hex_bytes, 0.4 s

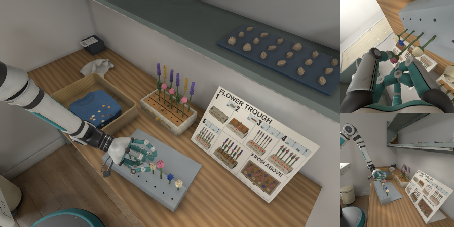R -62 667 342, 90 36 -25, 27 0 96, 44, tips 0 -25 147, -11 3 116, 19 27 146, -19 26 146, 21 7 90. Base. Camera 847, 1 76 65, 100 -2 0

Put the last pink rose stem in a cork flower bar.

7848098F9800800800B86800800800800800800800800800800800800800800800800800800
